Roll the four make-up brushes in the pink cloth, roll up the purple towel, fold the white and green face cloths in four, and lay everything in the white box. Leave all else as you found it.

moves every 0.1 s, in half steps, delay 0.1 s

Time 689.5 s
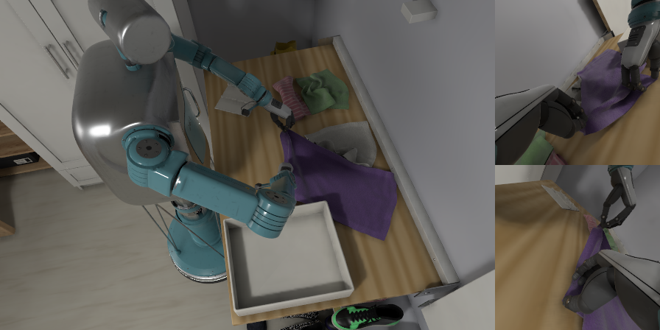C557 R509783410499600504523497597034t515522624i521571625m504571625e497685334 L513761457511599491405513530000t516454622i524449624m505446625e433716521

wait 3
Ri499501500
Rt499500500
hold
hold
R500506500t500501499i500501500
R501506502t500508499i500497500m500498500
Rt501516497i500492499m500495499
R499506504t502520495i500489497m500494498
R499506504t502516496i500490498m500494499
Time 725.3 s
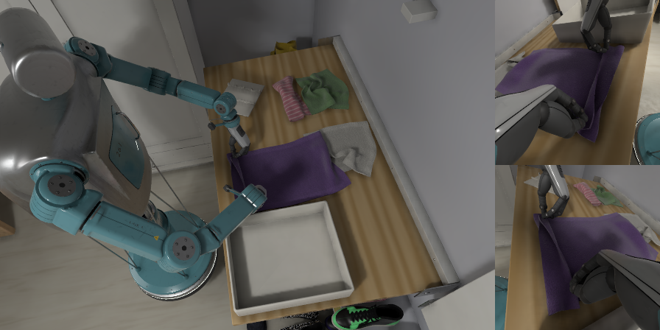C557 R476780387459591497559529576000t516547621i520554624m503556625e439703319 L462780444462592489415470544000t516453621i524450624m504446625e396717489

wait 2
L500502500t502485494i496511495m501507497
Lt501495498i496504498m501503498
L502500499t500509502i497495500m500496500
L504498499t499514503i498491501m500493500
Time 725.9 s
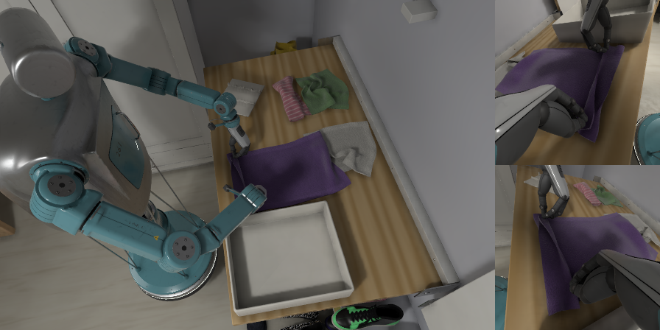C557 R476780387460591496559529576000t516547621i520554624m503556625e439703319 L462780444462592489415470544000t516453622i523447625m504446625e396717489

L508498497t499514503
L510498499t500512502i499489501m500492501
L513496500501496497500t500506500i499495500m500496500
L517496500502490493500t500506500i500494500m500494500
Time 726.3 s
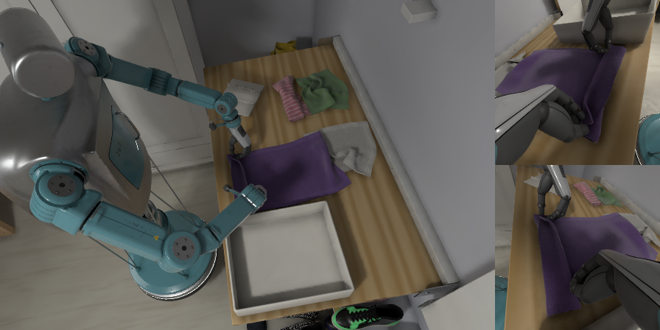C557 R476780387460591496559529576000t516547621i520554624m503556625e439703319 L464780443462592489415470544016t515469625i521437625m504437625e397717488

L519496500502484489500t500503500i500498500m500498500
L519496500503478484500t500505500i500495500m500495500
L516492498504474482500
L511488496502474482500t500505500i500495500m500495500e476510509
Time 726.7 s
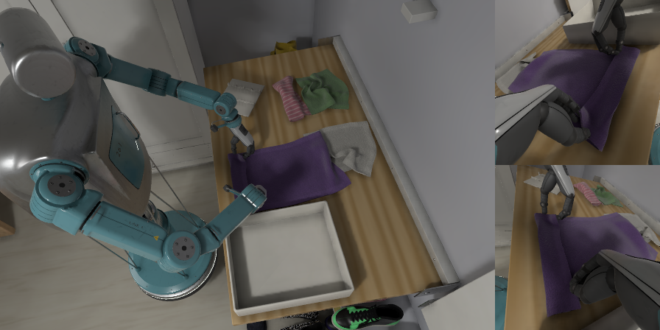C557 R476780387460591496559529576000t516547621i520554624m503556625e439703319 L468779443472595486408477532026t515474625i521432625m504433625e394719488

L506486494503476484500i500497500
L502484493503478486500t500505500i500496500m500495500
L501480491505478485500i500497500
L501476491505478485500t501505500i500496500m500496500
